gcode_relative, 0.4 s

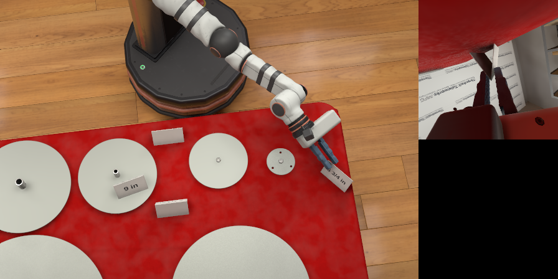R 774 -275 54, 92 -21 -34, 22 98 0, 14. Camera 946 -968 1916, -24 27 -93, 79 62 -2

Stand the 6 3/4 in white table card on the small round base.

G91 G1 X-23.0 Y-11.8 Z34.6 A0.1 B0.1 C-4.8 S10.3
